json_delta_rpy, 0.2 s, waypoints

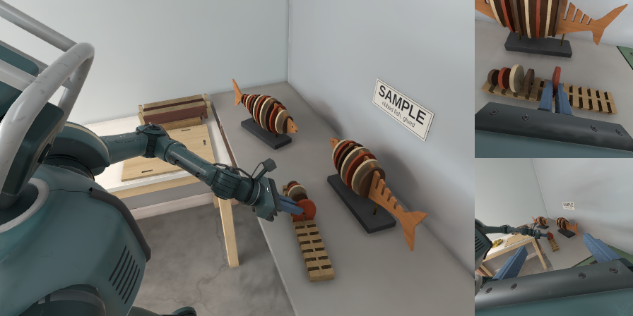R 333 -407 316, 53 84 -8, 84 -53 -2, 110. L 531 114 71, 79 -27 -55, -32 -95 0, 7. Base. Camera 204 -372 681, 27 75 -60, 91 -40 -8

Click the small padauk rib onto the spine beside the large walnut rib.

{"left": {"position": {"x": -0.8, "y": 0.6, "z": 0.4}, "rotation": {"roll": 0.0, "pitch": 0.0, "yaw": 0.5}, "grip": 0.00}, "base": {"forward": -0.1, "left": -0.6, "turn_left": 0.0}}
